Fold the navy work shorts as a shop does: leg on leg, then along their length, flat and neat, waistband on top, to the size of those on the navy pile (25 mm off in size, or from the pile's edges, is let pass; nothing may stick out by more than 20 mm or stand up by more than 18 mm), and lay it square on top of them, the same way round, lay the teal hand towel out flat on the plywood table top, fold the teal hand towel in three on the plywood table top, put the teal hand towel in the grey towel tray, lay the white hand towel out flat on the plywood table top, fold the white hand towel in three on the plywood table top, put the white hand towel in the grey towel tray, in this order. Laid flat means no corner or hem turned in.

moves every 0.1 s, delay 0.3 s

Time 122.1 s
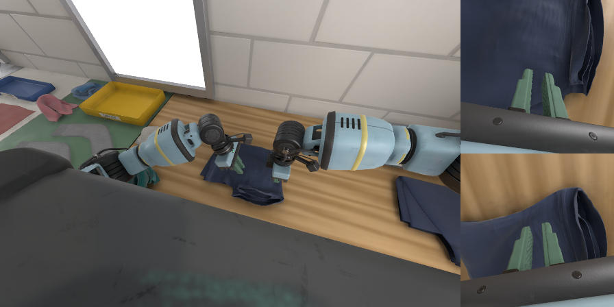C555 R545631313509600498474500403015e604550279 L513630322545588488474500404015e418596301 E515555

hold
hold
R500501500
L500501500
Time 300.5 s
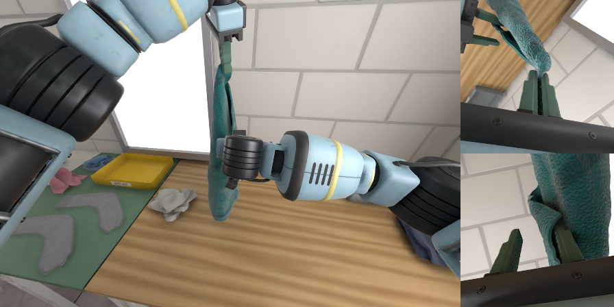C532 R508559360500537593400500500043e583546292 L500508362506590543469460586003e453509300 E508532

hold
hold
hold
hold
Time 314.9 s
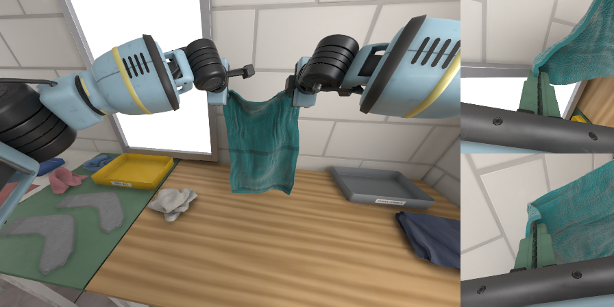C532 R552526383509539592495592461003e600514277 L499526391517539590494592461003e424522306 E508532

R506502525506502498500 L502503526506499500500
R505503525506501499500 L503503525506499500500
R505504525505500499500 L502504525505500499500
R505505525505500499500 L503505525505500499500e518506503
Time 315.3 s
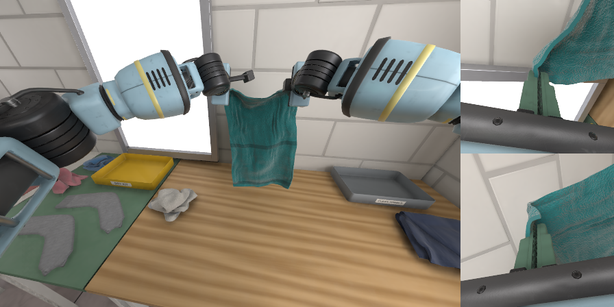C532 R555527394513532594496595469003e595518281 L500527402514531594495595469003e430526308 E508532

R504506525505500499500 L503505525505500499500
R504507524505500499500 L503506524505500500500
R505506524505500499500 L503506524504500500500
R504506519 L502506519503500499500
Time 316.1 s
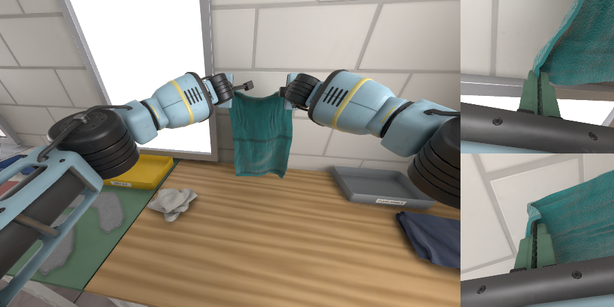C532 R559531415514519597498598481003e579529290 L502531423514519597497598481003e447533310 E508532

hold
R500500500
hold
hold
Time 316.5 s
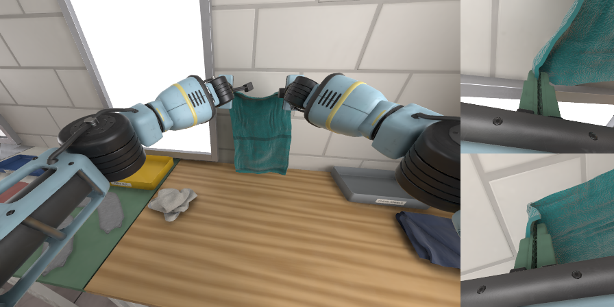C532 R559532416514518597498598482003e577530291 L502532425514517597497598483003e449534310 E508532

hold
hold
hold
R500505497 L500505497500500500500
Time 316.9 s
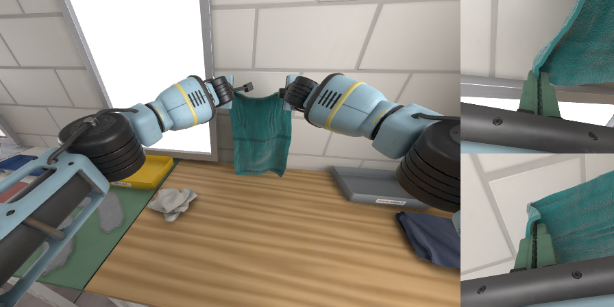C532 R559532416514518597498598482003e577530290 L502532425514518597497598483003e449534310 E508532

R499511493500500500500 L499512493499500500500
R499516489499500501500e517497496 L498518489498500500500
R498519485498500501500e519497496 L498521485497500500500
R497520483497500500500 L497521483497500501500
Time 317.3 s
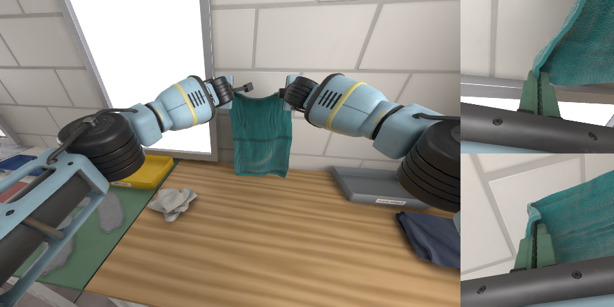C532 R559533416514518597498598482003e578530290 L502533424514518597497598482003e448534310 E508532

R497522483496500500500 L497522482497500501500
R498521483497500501500 L498521482497500501500
R498521482497500501500 L498521482496500500500
R497520481496500500500 L497520482496500500500e485502500
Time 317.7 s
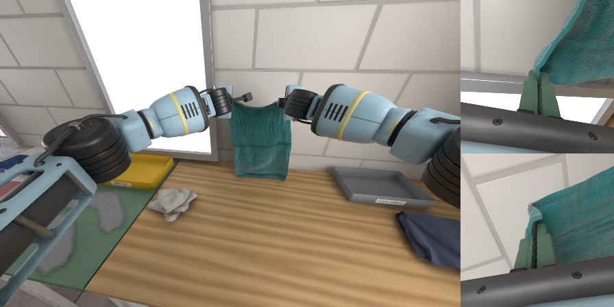C532 R558541410514521597497598479003e587530288 L501541418514522597497598479003e439537311 E508532

R497519481496500500500 L497520481497500501500
R497520480496500501500 L497520480497500501500
R497520480496500501500 L497519480496500500500
R497519480496500500500 L497519479496500500500
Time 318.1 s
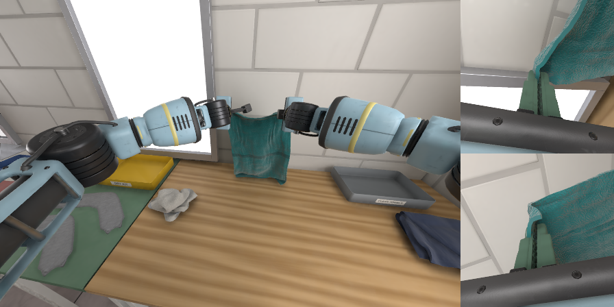C532 R557549403514525596496597475003e594531286 L500549411514526596497597474003e432539311 E508532

R497518479497500500500 L497519479496500501500
R496518478496500500500 L497518478496500501500
R497518479496500501500e509499495 L497516478496500501500
R498514483497500501500 L497513483
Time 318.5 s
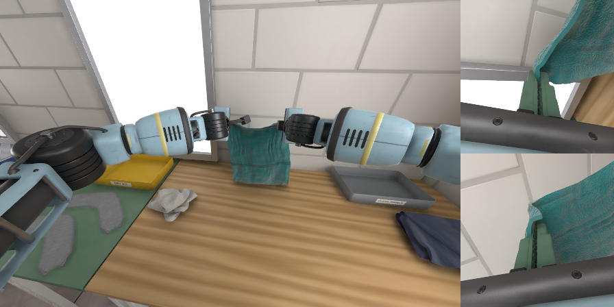C532 R556558393513531594496595469003e599532284 L499558402514531594496595469003e425541310 E508532

R498509487498500500500 L498510488498500500500
R499505493 L499506494498500500500
R500502498499500500500
hold
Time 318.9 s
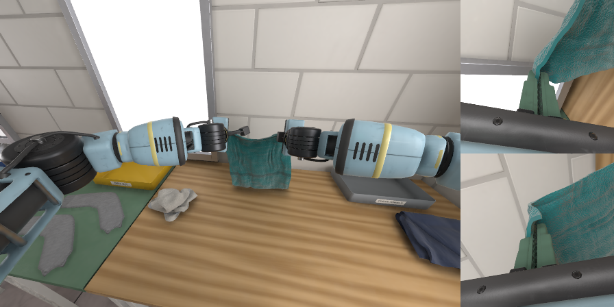C532 R554565385513535593495594465003e603532282 L498565393513536592495593465003e421543310 E508532

hold
R500500500499500500500
hold
hold
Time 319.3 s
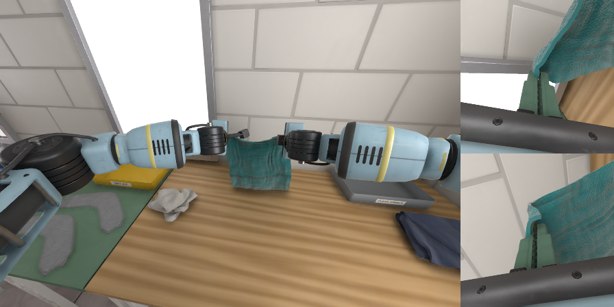C532 R554566383513537592495593464003e604533282 L497567391513537592495593463003e420543309 E508532

hold
hold
hold
hold
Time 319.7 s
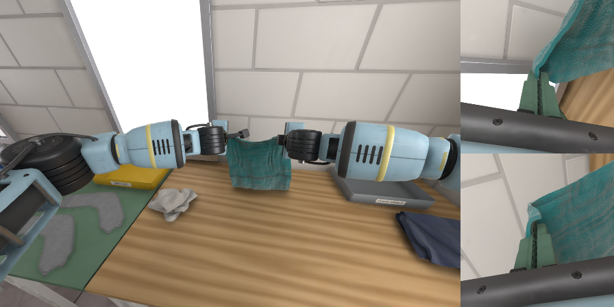C532 R554566383513537592495593463003e604532282 L497566391513537592495593463003e420543309 E508532

hold
hold
hold
hold
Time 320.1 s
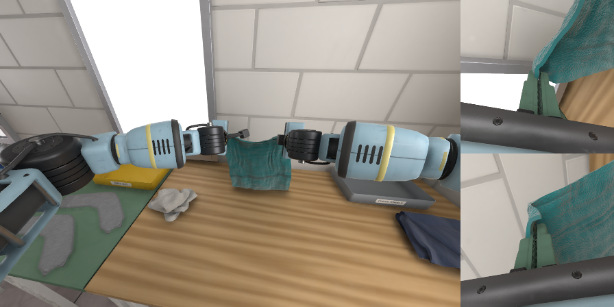C532 R554566383513537592495593463003e604532282 L497566391513537592495593463003e420543309 E508532

hold
hold
hold
hold
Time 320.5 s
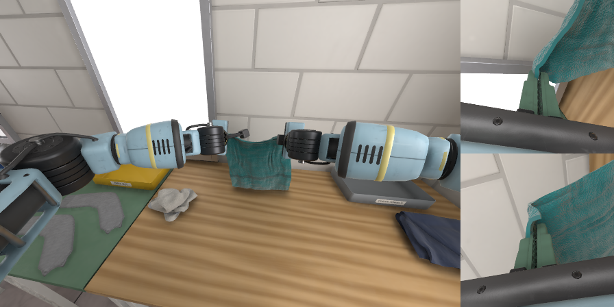C532 R554566383513537592495593463003e604532282 L497566391513537592495593463003e420543309 E508532

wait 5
R499500495499500500500 L499501494498500501500
R498501490498500500500 L498501489497500501500e495494498
R498502484497500501500 L498501484497500500500e494494498
R497503480496500501500 L498503480496500500500e493496498
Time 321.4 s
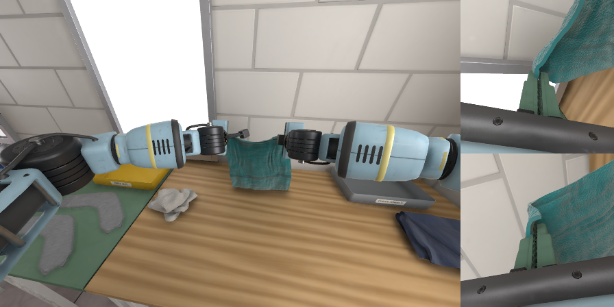C532 R554566383513537592495593463003e604532282 L497566391513537592495593463003e420543309 E508532

R496503478495500501500 L497503478496500501500e493498498
R497502478495500500500 L496502478496500501500e492496497
R497503478495500500500 L497503478496500501500
R497504479496500501500 L497504478496500501500
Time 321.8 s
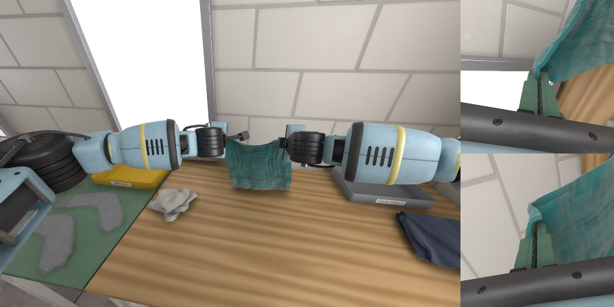C532 R553567377513541590494591460003e606531280 L497567385513541590494591459003e417541309 E508532

R497503479496500501500 L497503478496500501500
R497503480496500501500 L497503479495499500500
R497502483496500500500 L497502483496499500500
R498502488 L498501489
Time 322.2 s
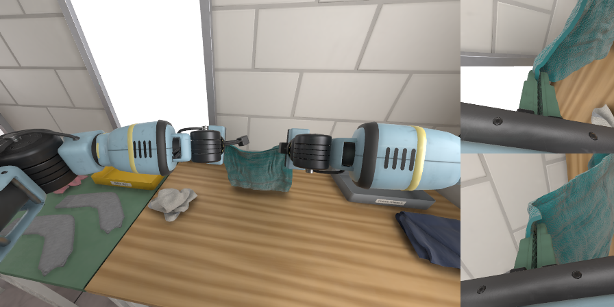C532 R552569367512546588494589454003e609530277 L495568375513546588493589455003e414540308 E508532

L499501494
R500501499 L500501499499500501500
hold
hold
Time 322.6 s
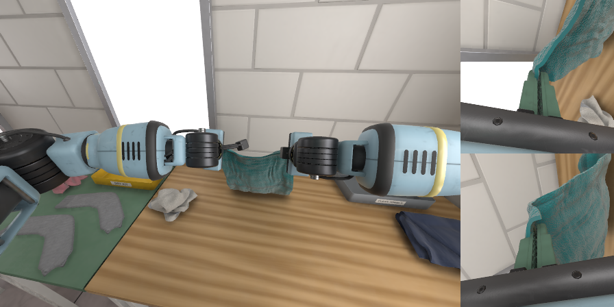C532 R551569360512550586493587450003e611529276 L494569368512550586493587451003e412540307 E508532

hold
hold
hold
hold
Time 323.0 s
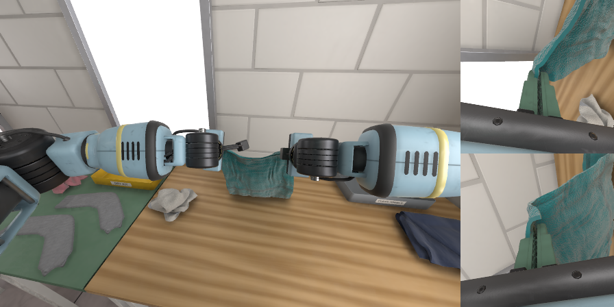C532 R551569360512550586493587450003e611529276 L494570368511551586492586450003e412540307 E508532

hold
hold
hold
hold
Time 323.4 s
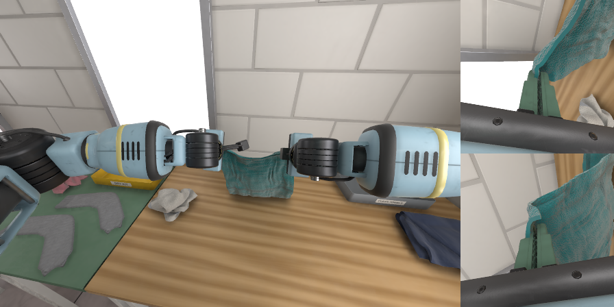C532 R551569360512550586493587450003e611529276 L494570368512551586492586450003e412540307 E508532

hold
hold
hold
hold
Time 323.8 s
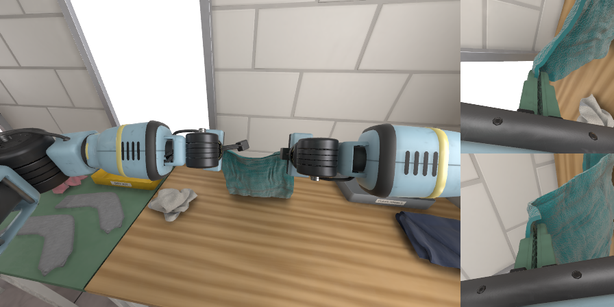C532 R551569360512550586493587450003e611529276 L494570368512551586492586450003e412540307 E508532

hold
hold
hold
R500506495498500501500 L500505495499500500500
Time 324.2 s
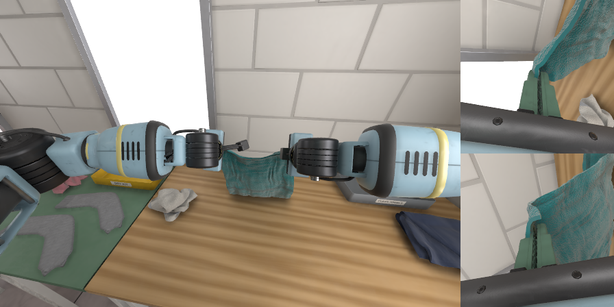C532 R551569360512550586493587450003e611529276 L494570368512551586492586450003e412540307 E508532

R499512490 L499511491498500500500
R499517486497500500500 L498517486497500500500
R498520483497501500500e502503500 L498521483497500500500e496505499
R498523481496500501500e501504500 L498523482497500500500
R498524481496500501500 L498523482496500500500
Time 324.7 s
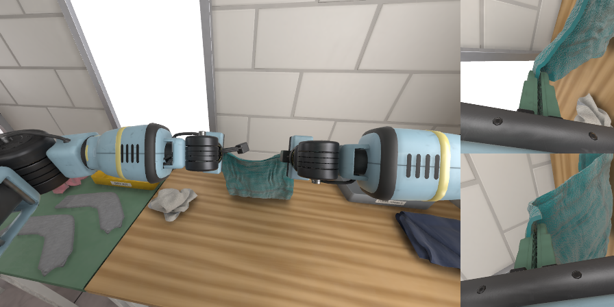C532 R551571358512551585493586449003e612530276 L494571366512551585492586449003e412541307 E508532

R499524482496500500500 L498524482496500501500
R498523482497500500500 L498523482496500501500
R498523481496500501500 L498523482496500500500
R498523481496500501500 L498523482496500500500
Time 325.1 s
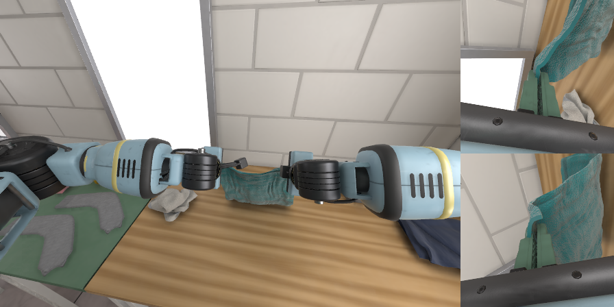C532 R550581350512556582492583445003e613532275 L493581358512555583493583445003e410544307 E508532

R498523481496500500500 L498523482497500500500e499508500
R498524481496500500500 L498523481497500501500
R498524481497500501500 L498523481496500501500
R499523481497500501500e500509501 L498523482496500500500
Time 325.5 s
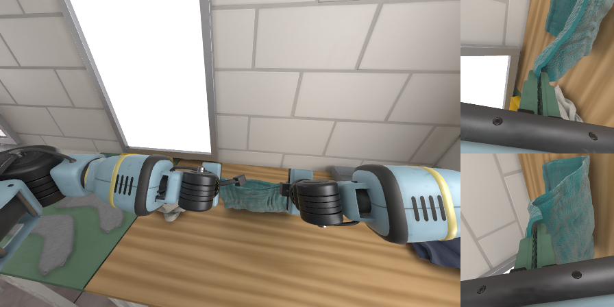C532 R549591342511560580491580441003e614536276 L492591351511559580492580441003e410549307 E508532

R498523481497500500500 L498523482496500500500
R498523481496500500500 L498522482497500500500
R498523482496501501500 L498523482497501501500
R498523481497500501500 L498523482497500501500
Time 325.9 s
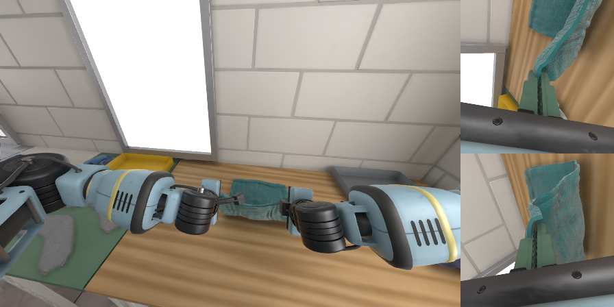C532 R548601334511563577491578438003e614541276 L491601343511563577491578437003e410553307 E508532

R498523481497500500500 L498523482497500500500
R499523481497500500500 L498522481497500500500e502512499
R498523481497500500500 L497523481497500500500e503511499
R498522481497500500500 L498522482497500501500
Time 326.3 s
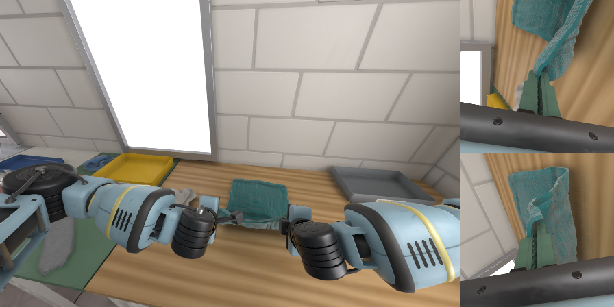C532 R547611326510567574490575434003e614547277 L491611335511566574491575434003e410559306 E508532

R498523481497500501500 L498523482497500501500
R499524481497500501500e496514501 L499523482497500500500
R498523481497500500500 L498523482497500500500
R498522481497500500500 L498522482497500500500
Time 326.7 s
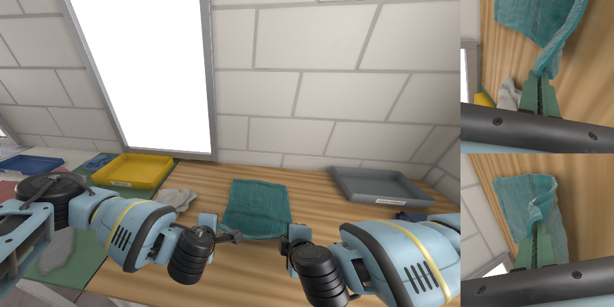C532 R547620317510569571490572431003e613553278 L490620327511569571490572432003e411565306 E508532

R498524481497500500500 L498524482497500501500
R499524482497500501500 L498524482497500501500
R499525483496500501500 L498525483496500500500e504514497
R499526483496500500500e495515500 L498526483496500500500e504514496
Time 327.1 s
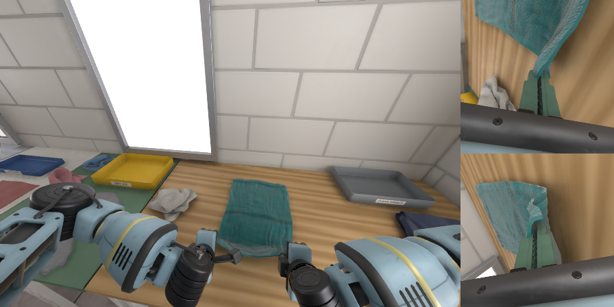C532 R546629310510572569490570429003e611560279 L489629320511571569490570429003e412572305 E508532

R498524482497500500500e489508505 L498524482496500500500e504515495
R498520482497500501500e484498510 L498519482
R498514483e481494512 L498513483498500500500
R498507487e483492511 L498507487
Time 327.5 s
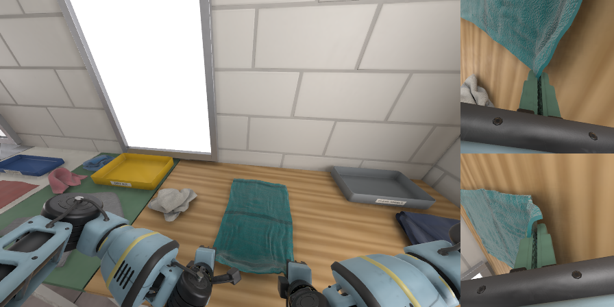C532 R545641302509575565489566425003e610568278 L488641312510575565490566426003e414578303 E508532

R499502493e489495506 L499503492
R500501497e496498502
L500500500
hold
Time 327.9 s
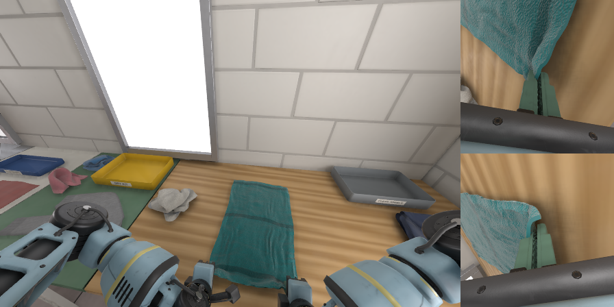C532 R545647295509577563488564424003e603566283 L487647305510577564490564424003e415583301 E508532

hold
hold
hold
hold
L500501500
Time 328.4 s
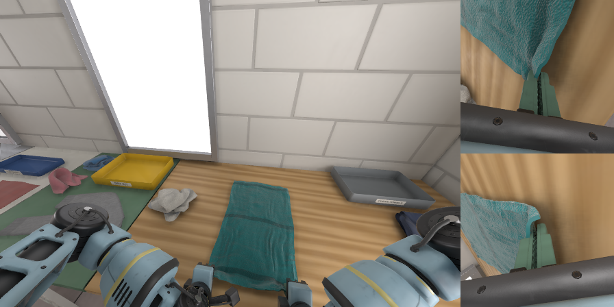C532 R545648294509577563488564424003e602566283 L487647304510577563490564424003e415584301 E508532

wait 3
E496508
E487531
E476559
E470576
E472569
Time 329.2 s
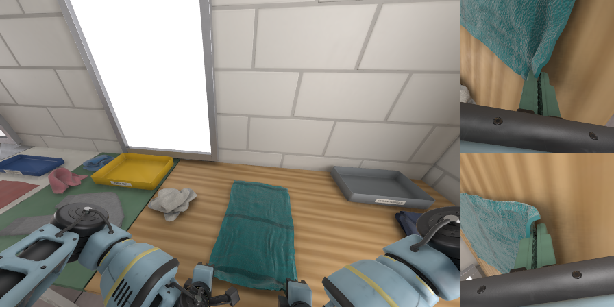C532 R544648294509577563489564424003e602566284 L487648304510577564490564424003e415584301 E508532

E482545
hold
hold
hold
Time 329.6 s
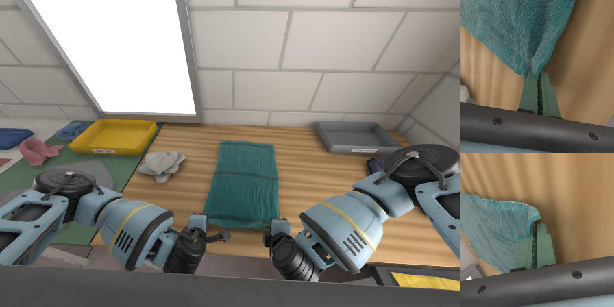C547 R537642301502577564497564423003e595560296 L479642305503577564498564423003e407578294 E502548

hold
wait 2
R500499501500500500510 L500499501500500501510
R500498503501500499517 L500498502500500501518
R500497504 L500497504
